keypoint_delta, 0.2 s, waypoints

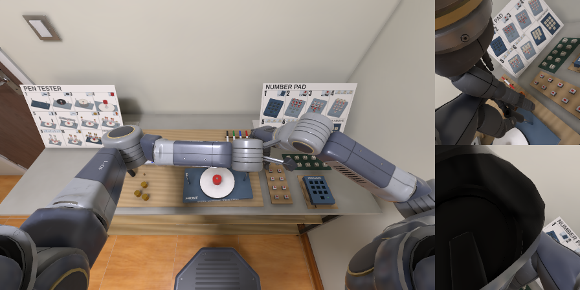R 138 462 330, 0 100 0, -34 0 94, 96, tips 15 -12 123, 21 106 124, 4 106 125, -13 107 122, -28 104 102. L 114 502 313, 1 100 1, -28 2 -96, 11, tips 16 -33 124, 24 -58 125, 6 -59 125, -10 -43 56, -22 -42 51. Base. Head 0 52. Camera 673, 0 79 62, 100 0 0

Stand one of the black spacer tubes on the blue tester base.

R500500500t500500500i500500500 L500506500503499510497499490t502487496i499507498m500505498r500500500l500500500 B500500500
